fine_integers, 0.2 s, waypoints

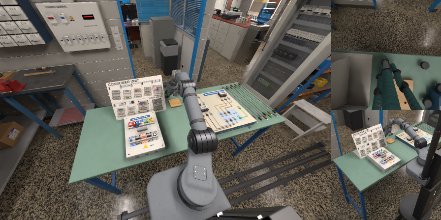R 814 -128 35, 40 11 -91, 67 -71 21, 30. Base. Camera 16 145 737, 65 -21 -73, -30 -95 0
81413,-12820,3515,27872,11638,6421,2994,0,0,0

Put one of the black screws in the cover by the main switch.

81422,-12824,4651,27867,11642,6420,1729,0,25,0
